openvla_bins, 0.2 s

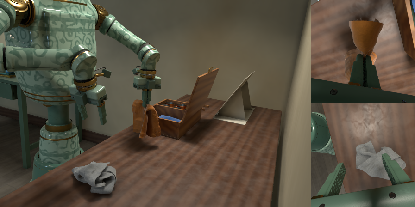R -208 49 900, 6 85 52, 89 19 -41, 69. L -43 3 1169, -7 96 26, 89 -6 46, 3. Base. Camera 516, 7 -96 -28

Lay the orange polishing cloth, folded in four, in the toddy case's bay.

128 128 128 128 128 128 161 131 128 132 130 103 121 0 128 128 128
